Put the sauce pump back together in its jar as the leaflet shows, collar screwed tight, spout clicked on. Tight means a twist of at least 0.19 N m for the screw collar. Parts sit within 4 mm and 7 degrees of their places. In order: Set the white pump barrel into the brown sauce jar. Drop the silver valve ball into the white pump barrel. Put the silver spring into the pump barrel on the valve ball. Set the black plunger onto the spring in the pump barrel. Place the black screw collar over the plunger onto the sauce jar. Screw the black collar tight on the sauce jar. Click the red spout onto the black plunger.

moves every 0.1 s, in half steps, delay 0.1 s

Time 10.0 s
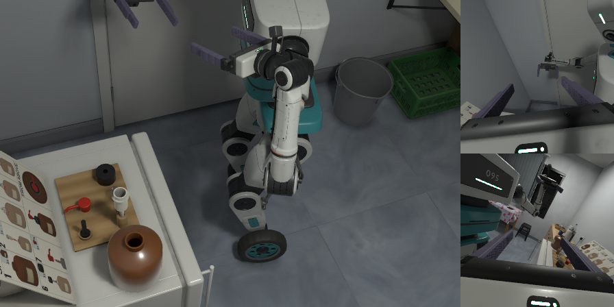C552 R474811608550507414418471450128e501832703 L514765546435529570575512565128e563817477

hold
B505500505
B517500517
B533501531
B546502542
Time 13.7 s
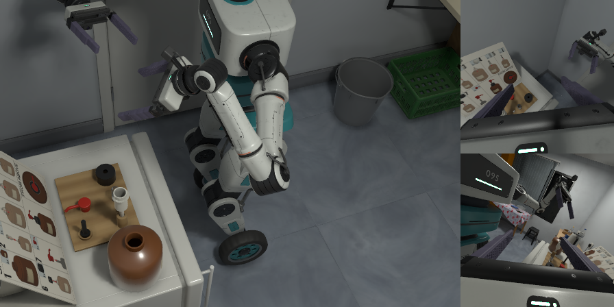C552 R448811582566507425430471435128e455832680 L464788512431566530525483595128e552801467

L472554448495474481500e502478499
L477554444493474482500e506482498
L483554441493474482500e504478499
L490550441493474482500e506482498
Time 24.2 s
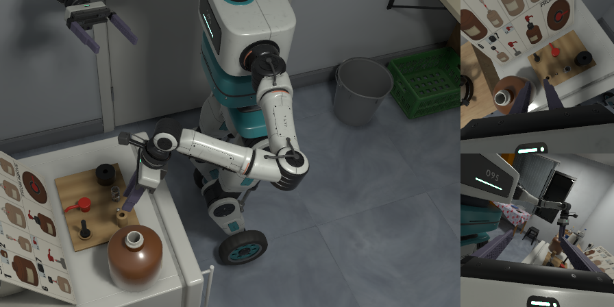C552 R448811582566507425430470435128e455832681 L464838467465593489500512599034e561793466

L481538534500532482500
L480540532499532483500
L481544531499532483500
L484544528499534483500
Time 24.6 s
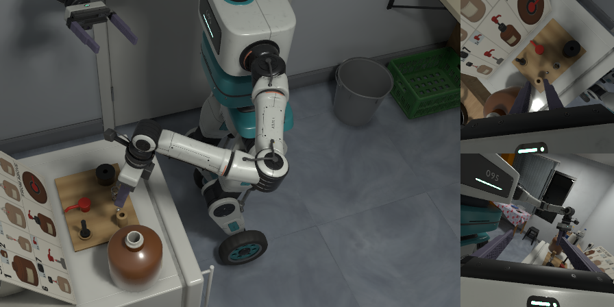C552 R448811582566507425430470435128e455832681 L460847474476597496527511596034e549795466

L486546524499534483500
L488548520499532483500
L491550518499532483500
L495546512499530486500
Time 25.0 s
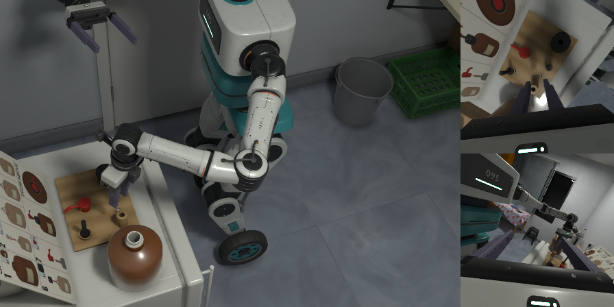C552 R448811582566507425430470435128e455832681 L457857480489599500551506586034e538798468

L499542508500526487500
L499530506500520490500
L500518503498512494500
hold
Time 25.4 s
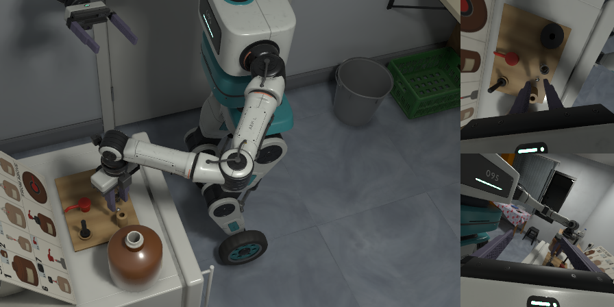C552 R448811582566507425430471435128e455832681 L456866482499600501567500574034e531801470

L500502500500500500500
hold
hold
hold
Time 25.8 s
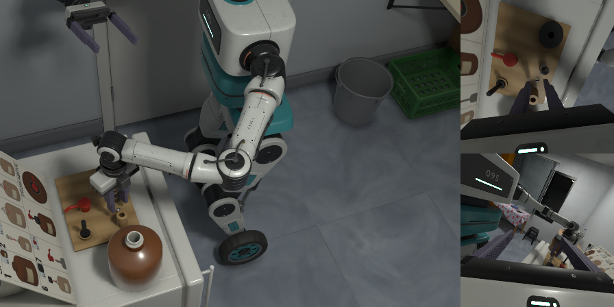C552 R448811582566507425430471435128e455832681 L456867482500600500569500573034e530802471

hold
L500506500500500500493
L500514500
L501522502
L501526502
L498526501
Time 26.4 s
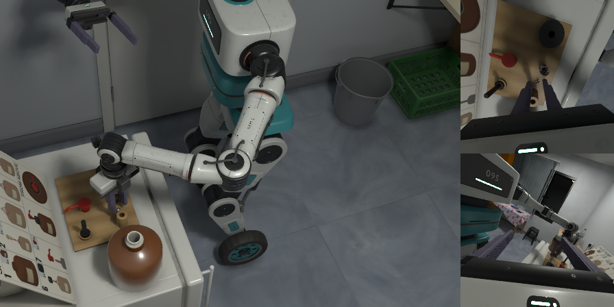C552 R448811582566507425430470435128e455832681 L456870482500600500569500573027e530803471

L500522500
L500516500
L500512500
L500508500
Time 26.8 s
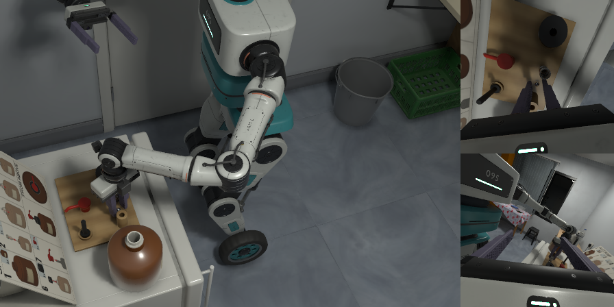C552 R448811582566507425430470435128e455832681 L456875482500600500569500573027e530804471

hold
hold
L500500500500500500483
hold
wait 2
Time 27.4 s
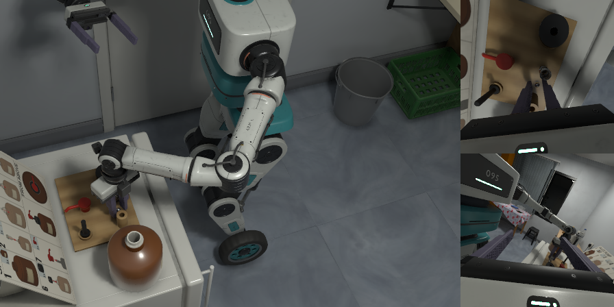C552 R448811582566507425430470435128e455832681 L456876482500600500569500573027e530805471

hold
hold
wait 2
L500492500500498500500
L500482500500496500500
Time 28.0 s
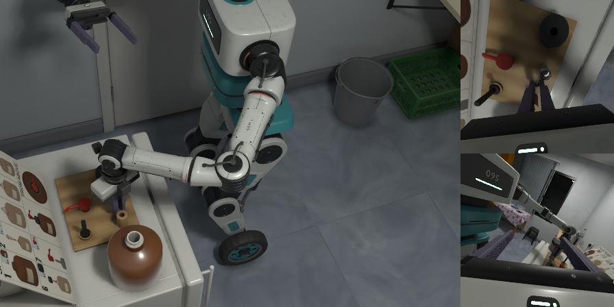C552 R448811582566507425430470435128e455832681 L456876482500600500569500573013e530805471

L502466499500488500500
L500452497500480500500e502476496
L502446496500472500500
L502444496500468500500
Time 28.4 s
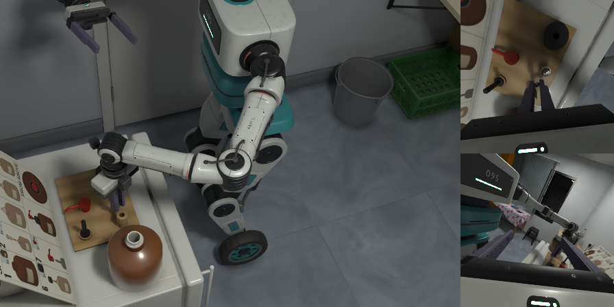C552 R448811582566507425430471435128e455832681 L456867482500600500560500580013e530802470

L504444492500466500500
L504444489500466500500
L504444486502466499500
L507446484502464499500
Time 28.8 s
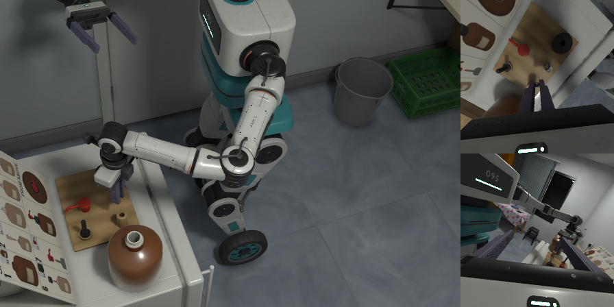C552 R448811582566507425430470435128e455832681 L457855480500600500537500593013e531798470

L509448480500464500500
L510450474499466498500
L511454470499466498500
L513458469500466500500
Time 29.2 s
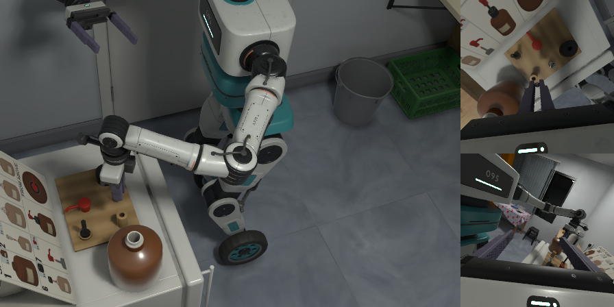C552 R448811582566507425430470435128e455832681 L459844475500600501511499599013e532794469

L516462463500466500500
L517464458500466500500
L519470454499466498500
L520476452499466498500
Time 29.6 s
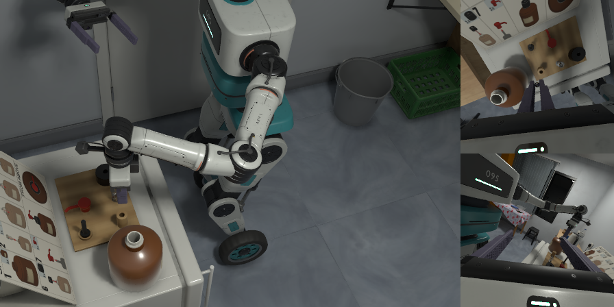C552 R448811582566507425430470435128e455832681 L462835467500600501485499599013e534791469

L522482451500466500500
L521486449500466500500
L522492448499466498500
L522496451497466500500
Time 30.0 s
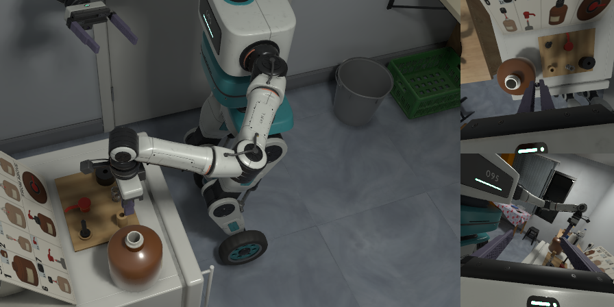C552 R448811582566507425430470435128e455832681 L467832456500600501460499592013e536790468

L517498458498472501500
L513498466500478500500
L509500480499486498500
L505502491499494498500
